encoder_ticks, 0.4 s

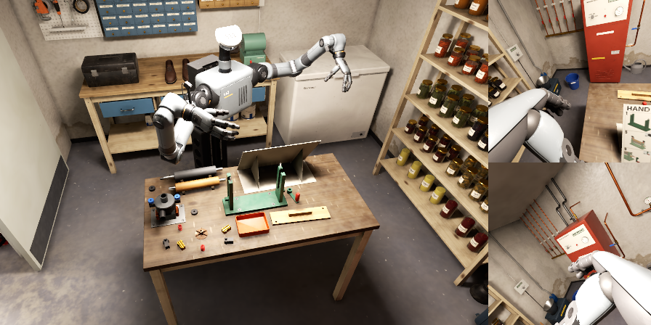R joints 25 55 46 100 -95 87 -120, 496 -375 628, 43 85 -29, 89 -45 0, 96, tips 17 -13 122, 29 106 123, 6 107 125, -18 107 121. L joints 9 75 35 112 95 -101 32, 467 422 467, -11 -34 -93, -99 -1 13, 96, tips 17 13 122, 29 -106 123, 6 -107 125, -18 -107 121. Torso joints 745. Base. Camera 1209 -1035 1288, -52 54 -66, 71 70 1
2335,2677,2570,3183,965,3041,679,96,17,-13,122,29,106,123,6,107,125,-18,107,121,2154,2905,2441,3324,3126,904,2412,96,17,13,122,29,-106,123,6,-107,125,-18,-107,121,745,0,0,2048

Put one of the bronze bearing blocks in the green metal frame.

2335,2677,2567,3178,963,3039,676,96,17,-13,122,29,106,124,6,107,125,-18,107,121,2159,2909,2428,3320,3124,911,2412,96,17,13,122,29,-106,124,6,-107,125,-18,-107,121,745,-2,0,2020
